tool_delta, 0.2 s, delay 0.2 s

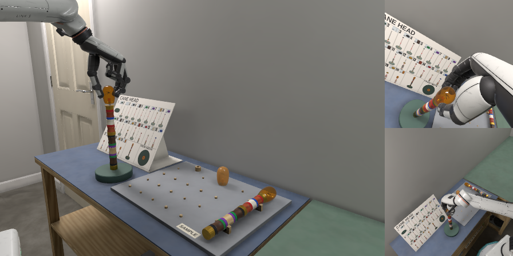R -300 105 967, -1 100 3, 79 -1 61, 33, tips 22 38 177, 34 93 178, 9 92 178, -14 61 80, -31 59 72. Base. Camera 429, 0 24 97, 100 0 0

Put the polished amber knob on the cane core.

R501500499497497577485t503525493i498485496m500489496r499500500l501500501 B500500500
